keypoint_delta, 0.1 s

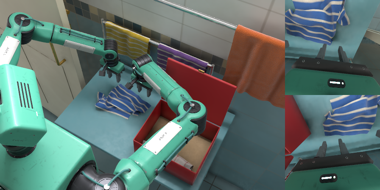R -10 1233 880, 2 100 3, -83 0 56, 41. L -157 1235 970, 1 100 3, -83 -1 56, 41. Base. Camera 1328, -1 82 57, 100 1 0

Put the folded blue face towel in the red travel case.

R501500497494501491504501505 L498499503505500504495500491 B500500500
